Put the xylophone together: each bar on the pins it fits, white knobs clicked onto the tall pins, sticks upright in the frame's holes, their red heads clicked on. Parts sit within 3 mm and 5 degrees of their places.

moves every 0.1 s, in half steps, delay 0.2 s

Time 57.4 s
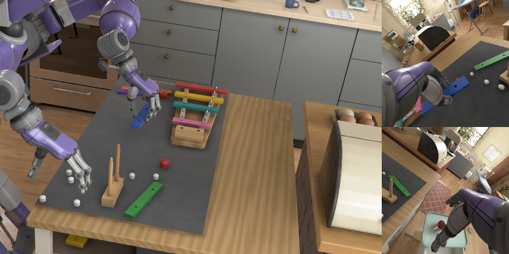C529 R450670487500600500599500486096t515488623i521606624m504606625r487607622e371671483 L489687605500600500401500512023t515473625i524434626m507435626r490457557e458615680

L534512550502464500500e498502506
L534512548500462500500
L536510550500462498500t499492498m499504499
L536510552502462498500
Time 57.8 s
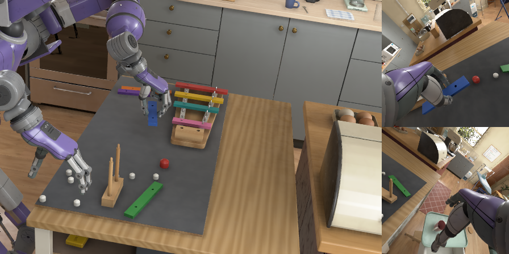C529 R450670487500600500599500486096t515488623i521606624m504606625r487607622e372671483 L495690615499600500401499487023t515473625i524434626m507435626r490457557e457616682

L536512550502464500500
L536512550500464500500
L536510550500462500500e502506502
L536512552500462500500e502502498
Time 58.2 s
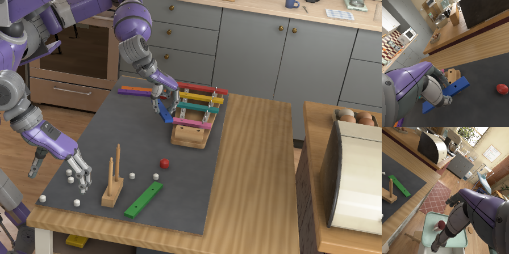C529 R450670487500600500599500486096t515488623i521606624m504606625r487607622e372671483 L503692626500600500408500460023t514473625i524434626m506434626r490457557e458619684

L534512550500464500500e506510496
L534510548502464500500e510526502
L536510550502462500500e510534508
L536512550500462498500
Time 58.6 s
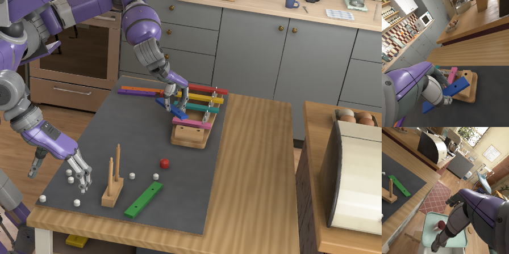C529 R450669487500600500599500486096t515488623i521606624m504606625r487607622e372671483 L511694637499600500423500436023t514473625i524434626m506434626r490457557e459622684

L536512552500462498500
L534512550500464500500
L534510548500464500500
L534510546502466500500
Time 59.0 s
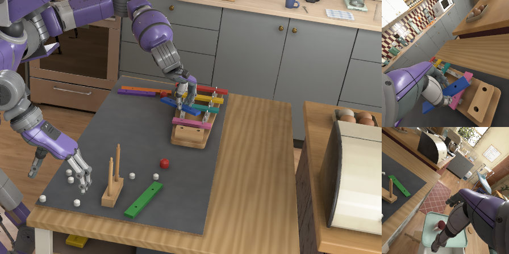C529 R450670487500600500599500486096t515488623i521606624m504606625r487607622e371671483 L519697648500600500445500416023t514473625i524434626m506434626r490457557e461627684

L520506528502478500500
L506502510t502492498
L500498500500500498500
hold
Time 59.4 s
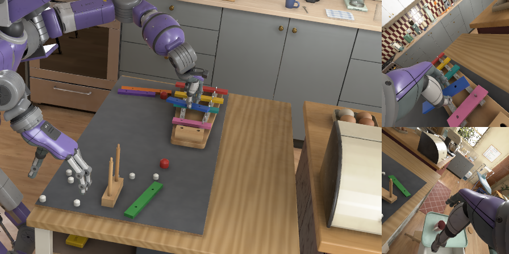C529 R450670487500600500599500486096t515488623i521606624m504606625r487607622e372671483 L524699656499600500463500407023t514473625i524434626m506434626r490457557e463630682

L504500502500498500500
L516506522500484500500
L528510540500470500500e510512482
L530510544500468500500
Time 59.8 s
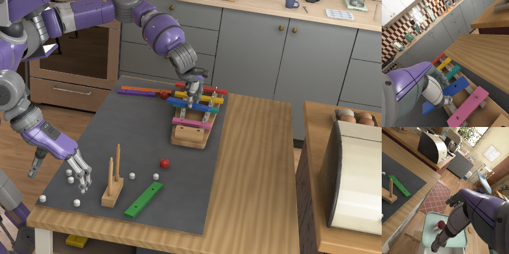C529 R450670487500600500599500486096t515488623i521606624m504606625r487607622e371671483 L525699657500600500465500406023t515473624i524434626m506435626r490457557e463631682

L526510538500472500500
L516514522500484500500
L504516506t500492498
L500510500
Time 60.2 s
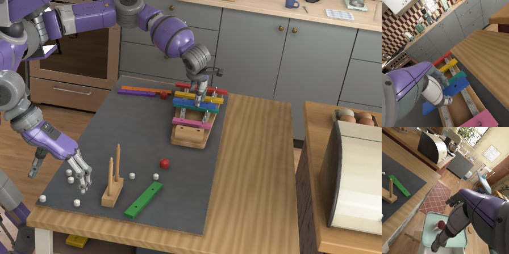C529 R450670487500600500599500486096t515488623i521606624m504606625r487607622e372671483 L531701665500600500486500401023t515473624i524434626m506435626r490457557e465634678

hold
hold
hold
L502502498500500502500
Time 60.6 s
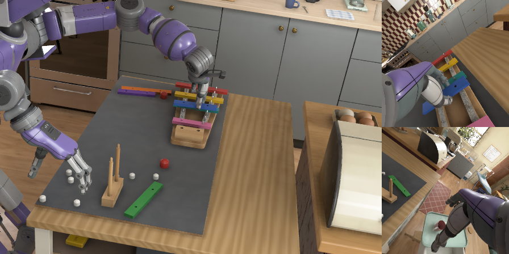C529 R450670487500600500599500486096t515488623i521606624m504606625r487607622e372671483 L531703666500600500487500401023t515473624i524434626m506435626r490457557e465635678

L504506498500502504500
hold
hold
hold
hold
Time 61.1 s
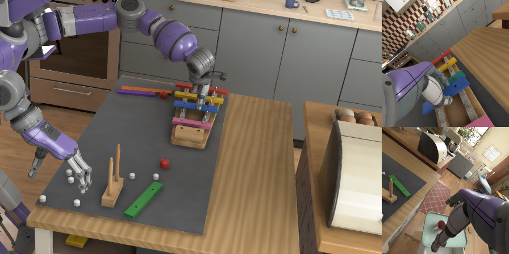C529 R450670487500600500599500486096t515488623i521606624m504606625r487607622e372671483 L532704665498600500486500401023t515473624i524434626m506435626r490457557e466636677

L500502500
L500510500
L500520500
L500526500
L500524500
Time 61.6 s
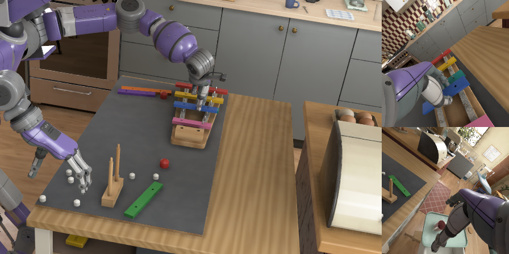C529 R450670487500600500599500486096t515488623i521606624m504606625r487607622e372671483 L532707665498600500486500401023t515473624i524434626m506435626r490457557e466637677

L500514500
hold
hold
hold
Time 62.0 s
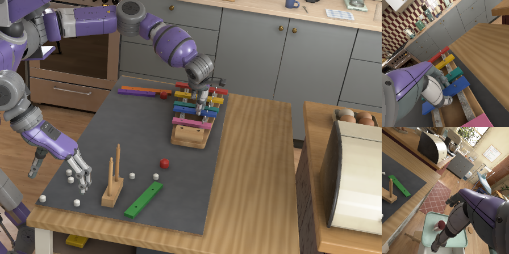C529 R450670487500600500599500486096t515488623i521606624m504606625r487607622e372671483 L532709665498600500486500401023t515473624i524435626m506435626r490457557e467639676

Lt500496499i500502499m500502499
L500502500t500499500i500499500m500499500
Lt500501500
Lt500501500i500498500m500498500
Lt500502500i500498500m500497500
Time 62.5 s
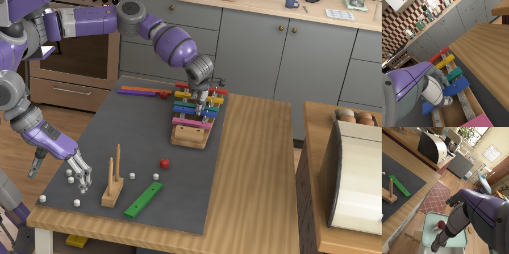C529 R450670487500600500599500486096t515488623i521606624m504606625r487607622e372671483 L532709665498600500486500401025t515474625i524434626m506435626r490457557e467639676

Lt500502500i500497500m500496500
Lm500496501
Lm500495501
hold
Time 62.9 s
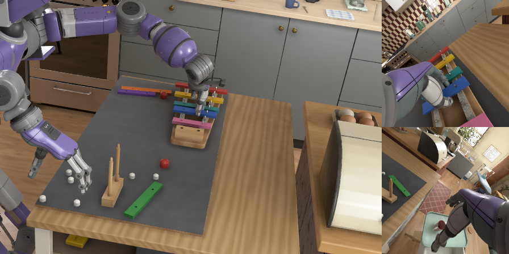C529 R450670487500600500599500486096t515488623i521606624m504606625r487607622e372671483 L532709665498600500486500401029t515476625i524431626m506433625r490457557e467639676

Lm500495501
L500486500m500495502
L498462496500502500500m500494502
L494452478500510500500t500502500i500496500m500495500r500501503e494464500
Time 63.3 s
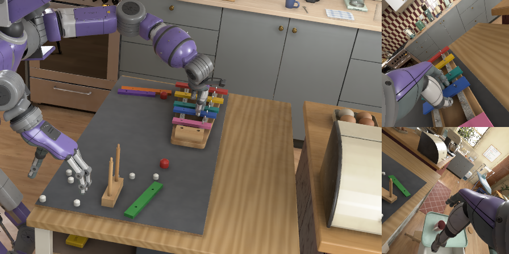C529 R450670487500600500599500486096t515488623i521606624m504606625r487607622e372671483 L531707665498600500486500401032t515477625i524431626m506429626r490457557e466638676

L486456448500524500500i500497500m500498499r500501505
L478472428500532500500m500500499r500502506
L476494424500534500500r500501505
L476504420500536500500r500501504
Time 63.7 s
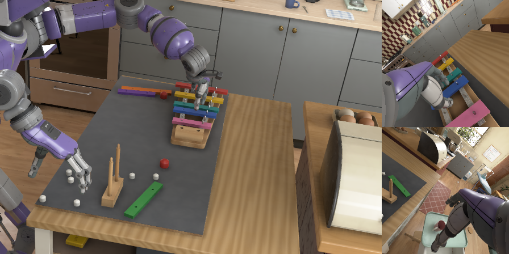C529 R450670487500600500599500486096t515488623i521606624m504606625r487607622e371671483 L529700656498600501471500404036t514478625i524428626m506426626r490459562e465631676

L478508422500536500500m501501500e502486480
L476508420500538500500
L476506422500536500500
L476508422498536500500
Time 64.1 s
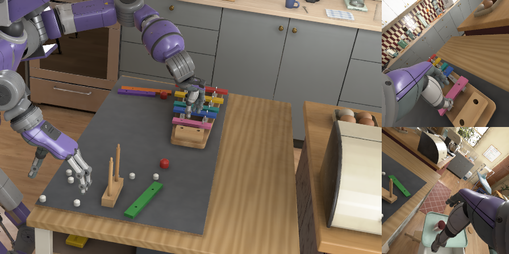C529 R450670487500600500599500486096t515488623i521606624m504606625r487607622e371671483 L524701639499600502446501416036t515478625i524428626m507427626r490460566e466629673

L476508422498536500500
L476508422500536500500e506498470
L476508420500536500500e504494468
L478508422498536500500e504496468
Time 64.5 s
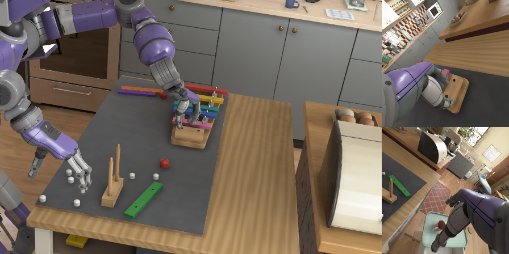C529 R450669487500600500599500486096t515488623i521606624m504606625r487607622e371670483 L518702621499600502425501434036t515478625i524428626m507428626r490460566e467629667

L476508422498536500500
L476506422498536500500
L476510422500536500500
L478508422500538500500e502500464
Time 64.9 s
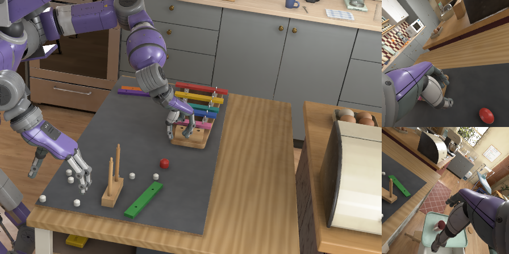C529 R450669487500600500599500486096t515488623i521606624m504606625r487607622e372671483 L513704605500600501410500456036t515478625i524428626m507428626r490460566e468629660

L476508422498538500500
L476508422498536500500
L478508424500534500500
L476508422500536500500e500508460
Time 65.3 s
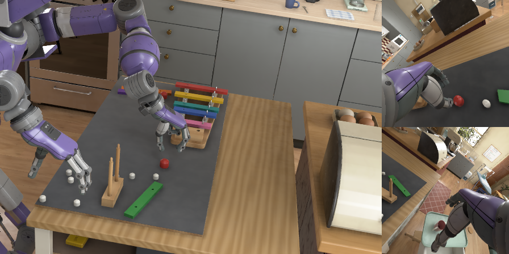C529 R450670487500600500599500486096t515488623i521606624m504606625r487607622e372671483 L508706587500600501402500483036t515478625i524428626m507428626r490460566e469630652

L476506422498536500500e498504460
L476508422498536500500e498506460
L478508424498536500500
L476508422498536500500
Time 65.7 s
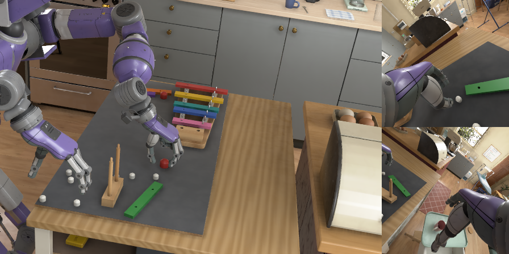C529 R450670487500600500599500486096t515488623i521606624m504606625r487607622e372671483 L502708568500600501401500513036t515478625i524428626m507428626r490460566e468632642

L478510424498534500500
L480514434500530500500
L484518452500524500500e500534476
L490516470498516500500e502532490
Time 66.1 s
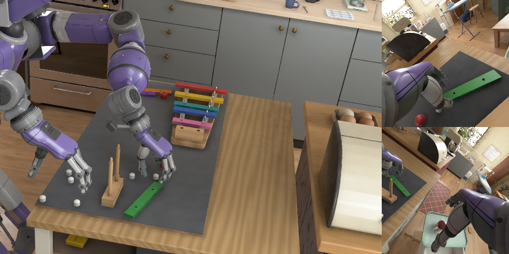C529 R450670487500600500599500486096t515488623i521606624m504606625r487607622e372671483 L498710553500600501407500537036t515478625i524428626m507428626r490460566e467636634

L498508488
hold
hold
hold
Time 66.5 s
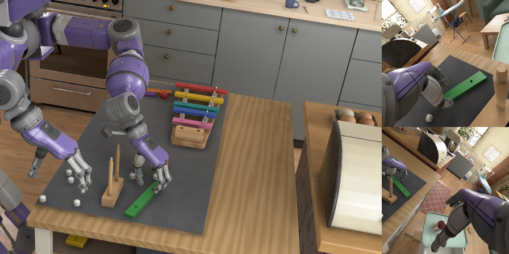C529 R450670487500600500599500486096t515488623i521606624m504606625r487607622e371671483 L497712550500600500409500541036t515478625i524428626m507428626r490460566e468640632

L502514502e504522504
L502526502t500497500i500504500m500503500e504538506
L502530502500498500500t500494500i500506500m500506500e502538504
L500522500i500506500e502532502
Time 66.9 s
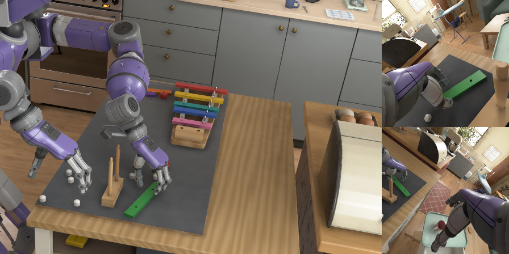C529 R450670487500600500599500486096t515488623i521606624m504606625r487607622e372671483 L497715550500600500409500541035t515478625i524428626m507428626r490460566e468645633

L498516500t500495500i500506500m500506500e502526504
L500504500t500495500i500506500m500506500e500516504
Lt501497499i500502499m499501499
Lt501491497i499503498m499502498r500500498
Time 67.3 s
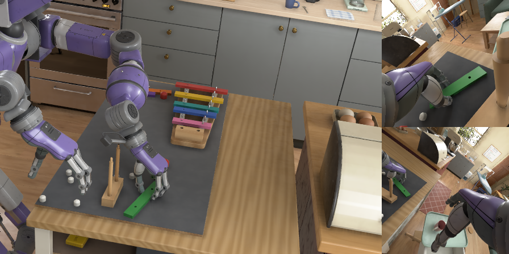C529 R450669487500600500599500486096t515488623i521606624m504606625r487607622e371671483 L497718550500600500409500540024t514474625i524435626m507435626r490460566e468650634

Lr500500497
Lt501491498i499504499m500504499
L500496500r500500497
L502472506500498500500r500500497
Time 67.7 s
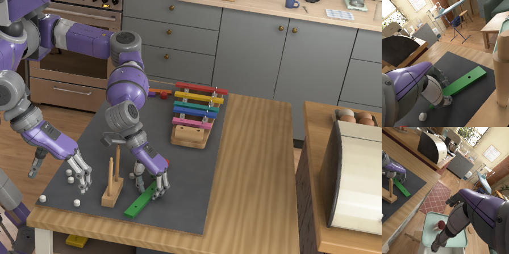C529 R450670487500600500599500486096t515488623i521606624m504606625r487607622e371671483 L497718550500600500409500540023t515472624i524434625m506434625r490460563e468650634

L504448518500494500500r500500497
L510442548500482500500
L514454578500470500500r500499498e508462556
L518472592500464502500e508474562
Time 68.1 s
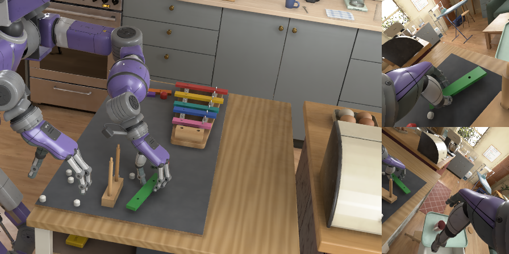C529 R450670487500600500599500486096t515488623i521606624m504606625r487607622e371671483 L498710555500600500406500534023t515472624i524434625m506434625r490460560e469645638

L520486598500460502500e506486562
L520494598500460500500r499499499e502490560
L522492600500460500500e498484562
L520496598502462500500
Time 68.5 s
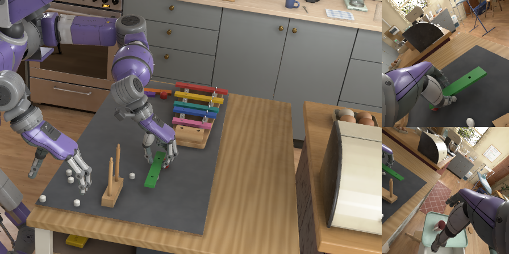C529 R450669487500600500599500486096t515488623i521606624m504606625r487607622e372671483 L503705579500600499400500503023t515472624i524434625m506434625r490458558e470641652

L520496598502462500500
L520494596502462500500
L520494596502462502500e490494556
L520494598500462502500e488494554
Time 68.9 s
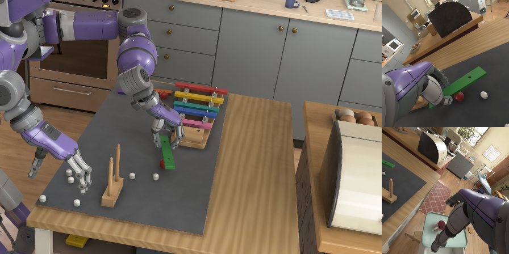C529 R450670487500600500599500486096t515488623i521606624m504606625r487607622e372671483 L507704597501600500403501478023t515472624i524434625m506434625r489458558e469640665

L520494598500462500500e486494554
L520494598502462500500e484494552
L520492596502462500500e484500548
L520494596500462500500e482500548
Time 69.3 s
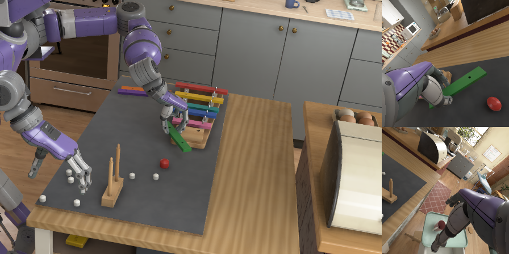C529 R450669487500600500599500486096t515488623i521606624m504606625r487607622e372671483 L511703619500600500413500451023t515472624i524434625m506434625r489458558e466639677

L518496596500462500500t500492498e482502544
L520492598502462500500e482496538
L520494598502462500500
L520494596500462500500
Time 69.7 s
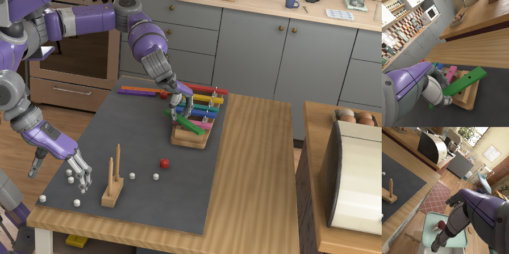C529 R450669487500600500599500486096t515488623i521606624m504606625r487607622e372671483 L515701641500600500431500428023t514472624i524434625m506434625r489458558e462639687

L520494596500462500500
L520492596502462500500
L518494594502462500500e486500522
L520494598500462500500e488498518
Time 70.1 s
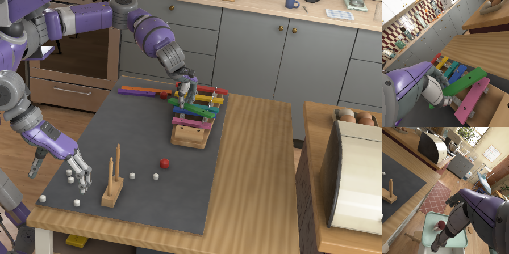C529 R450670487500600500599500486096t515488623i521606624m504606625r487607622e372671483 L520700662500600500455500411023t514472624i524434625m506434625r489458558e458640695

L520496596500462500500e490500514
L518504586502466500500e496504506
L512516568502474500500
L508516540500484500500
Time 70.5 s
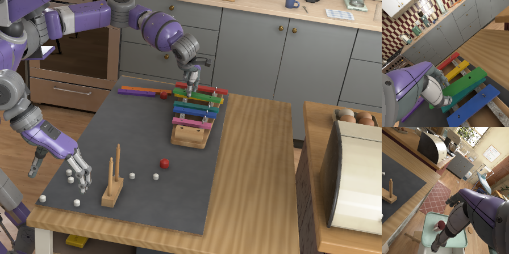C529 R450670487500600500599500486096t515488623i521606624m504606625r487607622e372671483 L524700684499600500484500401023t514472624i524434625m506434625r489458558e456640698

L502518512
L500512500
hold
hold
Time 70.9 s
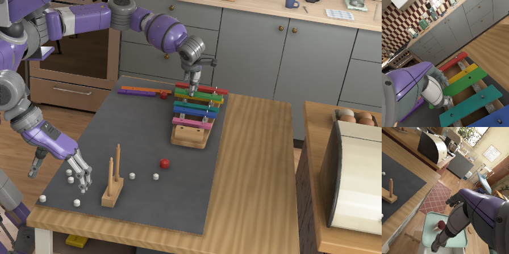C529 R450670487500600500599500486096t515488623i521606624m504606625r487607622e372671483 L525703687499600500488500401023t514472624i524434625m506434625r489458558e456642698

L502500498
L502502498
L500504498
L500506500
L500514500
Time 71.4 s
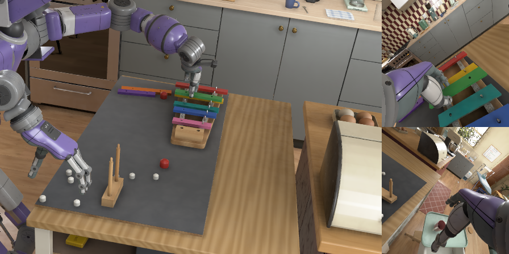C529 R450670487500600500599500486096t515488623i521606624m504606625r487607622e372671483 L525704687499600500488500401023t514472624i524434625m506434625r489458558e457643697

L500522500
L500524500
L500522500
L500514500
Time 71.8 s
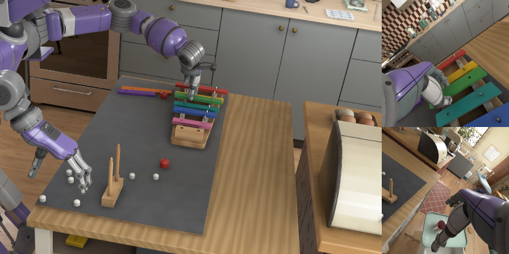C529 R450670487500600500599500486096t515488623i521606624m504606625r487607622e372671483 L525708687499600500488500401023t514472624i524434625m506434625r489458558e457645697

hold
hold
Lt500494499i500503499m500503499
Lt500498500i500501500m500501500
Lt500501500i500499500m500499500
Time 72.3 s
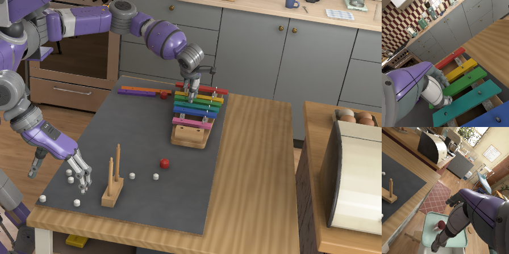C529 R450670487500600500599500486096t515488623i521606624m504606625r487607622e372671483 L525709687500600500488500401023t514473624i524434625m506435625r489458558e457645697

Lt500501500i500498500m500498500
Lt500502500i500498500m500498500
Li500498500m500498500
Lt500502500m500498500
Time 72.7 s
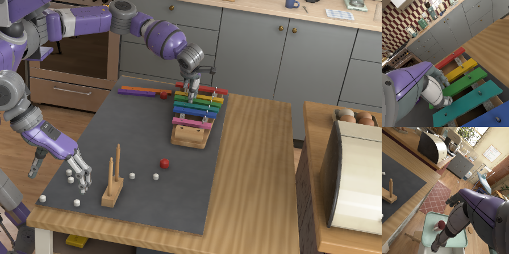C529 R450670487500600500599500486096t515488623i521606624m504606625r487607622e372671483 L525709687499600500488500401026t514474624i524433625m506433625r489458558e457645697

Lt500503500m500497500
hold
Lm500497501
L500498502t500504500
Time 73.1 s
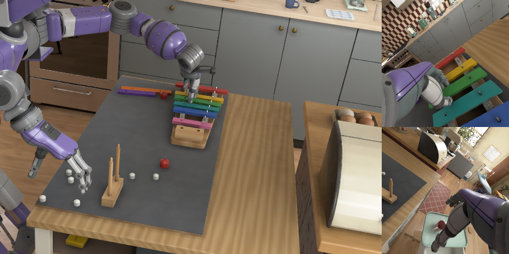C529 R450670487500600500599500486096t515488623i521606624m504606625r487607622e372671483 L525709687499600500488500401027t514474624i524431625m506433624r489458558e457645697

L492480506500498500500
L478464514t501499501i500503500m500501501r501502508
L452470534500494498500t501496500i500505500m500505500e464484546
L428486552500492500500t501495500i500505500m500506500e444488564
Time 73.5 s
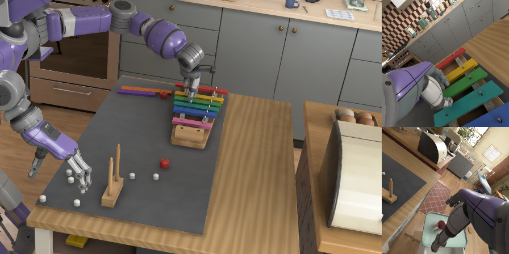C529 R450670487500600500599500486096t515488623i521606624m504606625r487607622e372671483 L524706688499600500489500401031t514477624i524431625m506430626r489458558e455644700

L418500560500492500500t500495500i500505500m500506500r500500502e434498568
L416506560500490500500t500496500i500505500m500506500
L414508562500490502500t500496500i500505500m500506500
L416508560500490502500t500496500i500505500m500505500
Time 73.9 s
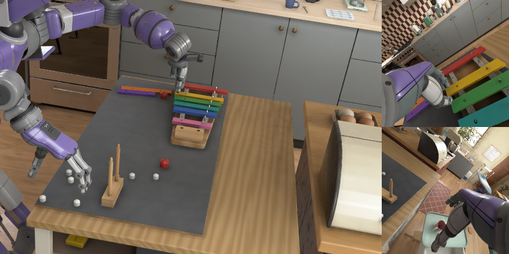C529 R450669487500600500599500486096t515488623i521606624m504606625r487607622e372671483 L508704699501600500494500400019t515471624i524438625m506438626r490460566e441643714

L416514558500490500500t500496500i500504500
L422520556500492500500t500496500
L442530542500494502500t500495500
L466534524500496502500t500496499i499502499m500503499
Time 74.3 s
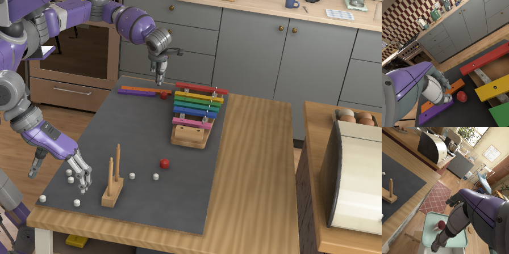C529 R450670487500600500599500486096t515488623i521606624m504606625r487607622e372671483 L490706712501600500502500400008t515467624i524444626m506443626r490460566e424647725

L488522510t501489496i499506498m500506497r500500498
Lt500499500i500499500m500500499r500500501
L500500500i501498501m500498501r500500501
hold
